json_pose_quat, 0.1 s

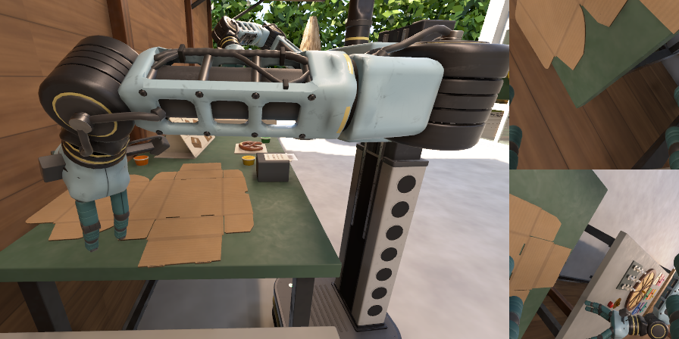R 361 -10 1104, -19 70 -69, -48 55 69, 112, tips 19 -66 131, 19 66 131, -19 66 131, -19 -66 131. L 612 352 952, 45 -53 -72, -47 54 -69, 112, tips 19 66 131, 19 -66 131, -19 -66 131, -19 66 131. Base. Camera 408 702 1122, -11 -93 -35, -99 11 1
{"right": {"position": [0.361, -0.010, 1.104], "rotation": [0.012, -0.265, 0.879, 0.396], "gripper": 0.112, "thumb": [0.019, -0.066, 0.131], "index": [0.019, 0.066, 0.131], "middle": [-0.019, 0.066, 0.131], "ring": [-0.019, -0.066, 0.131]}, "left": {"position": [0.612, 0.352, 0.952], "rotation": [0.131, -0.323, 0.869, -0.351], "gripper": 0.112, "thumb": [0.019, 0.066, 0.131], "index": [0.019, -0.066, 0.131], "middle": [-0.019, -0.066, 0.131], "ring": [-0.019, 0.066, 0.131]}, "base": [0.000, 0.000, 0.000]}

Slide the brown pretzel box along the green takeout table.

{"right": {"position": [0.415, 0.043, 1.124], "rotation": [0.174, -0.248, 0.789, 0.534]}}
